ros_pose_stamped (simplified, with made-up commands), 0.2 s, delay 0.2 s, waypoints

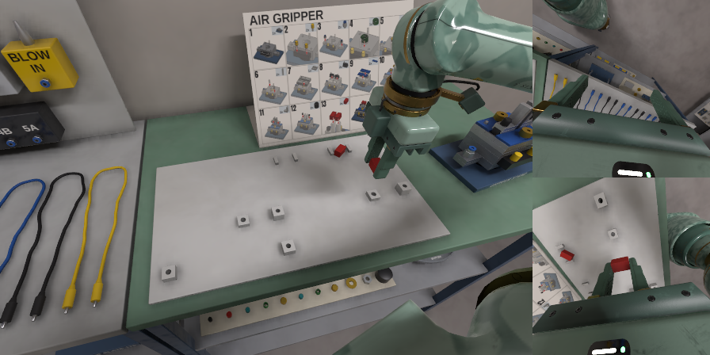R 346 -362 987, 1 1 -100, -94 34 0, 28. L 268 411 1123, 0 0 -100, 0 100 0, 110. Base. Head -29 49. Camera 156 -38 1318, 58 -32 -75, -48 -88 0
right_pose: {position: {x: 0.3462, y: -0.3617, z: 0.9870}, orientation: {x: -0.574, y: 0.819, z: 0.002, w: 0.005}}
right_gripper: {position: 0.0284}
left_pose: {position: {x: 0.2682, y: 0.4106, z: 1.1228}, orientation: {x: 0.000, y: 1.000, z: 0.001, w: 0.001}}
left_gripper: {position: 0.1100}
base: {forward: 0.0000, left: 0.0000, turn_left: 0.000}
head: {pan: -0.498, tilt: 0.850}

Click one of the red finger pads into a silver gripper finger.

right_pose: {position: {x: 0.3383, y: -0.4599, z: 1.0170}, orientation: {x: -0.574, y: 0.819, z: -0.001, w: 0.005}}
right_gripper: {position: 0.0000}
left_pose: {position: {x: 0.2684, y: 0.4105, z: 1.1224}, orientation: {x: 0.000, y: 1.000, z: 0.002, w: 0.001}}
base: {forward: 0.0000, left: 0.0000, turn_left: 0.001}
